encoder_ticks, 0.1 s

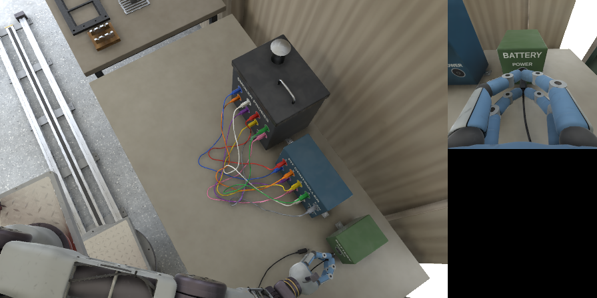R joints 40 86 70 -53 -53 110, 831 -385 70, 94 4 -35, 5 -100 1, 0, tips 19 -7 144, 18 5 144, -18 10 146, -18 -8 146. Torso joints 615. Base. Camera 538 -224 1175, 15 29 -95, 88 -47 0
2503,3026,2841,1447,1446,3300,0,19,-7,144,18,5,144,-18,10,146,-18,-8,146,615,0,0,2048

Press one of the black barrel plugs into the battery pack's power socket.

2498,3030,2829,1448,1453,3306,0,19,-3,142,18,-2,141,-18,-2,141,-18,5,141,615,0,0,2048
